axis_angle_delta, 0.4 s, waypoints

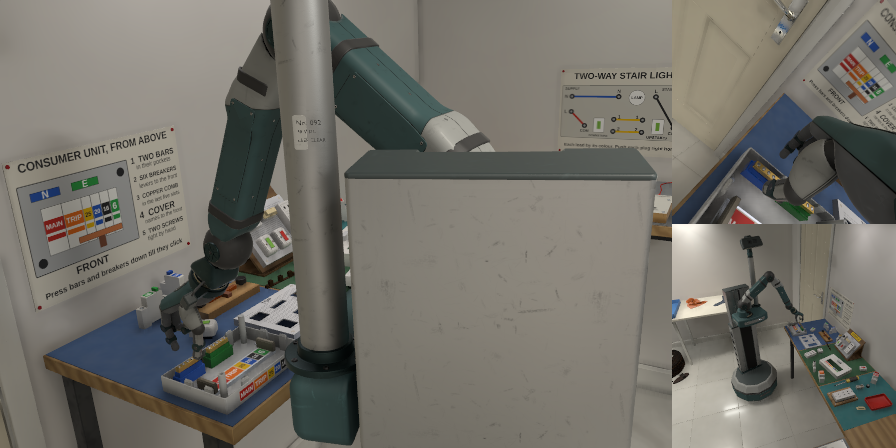R 221 527 66, 1 3 -100, 32 95 3, 25, tips 15 20 125, 15 74 126, 6 45 72. Base. Camera -624 -20 586, 91 28 -31, 27 -96 -6

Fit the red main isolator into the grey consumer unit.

position: -0.8 -1.3 11.4; rotation: -0.05 -0.47 0.88 1.1; gripper: 3.9; thumb: 0.0 -1.1 0.0; index: 0.0 1.0 0.0; middle: 0.0 -0.1 0.3
base: 0.0 0.0 0.0
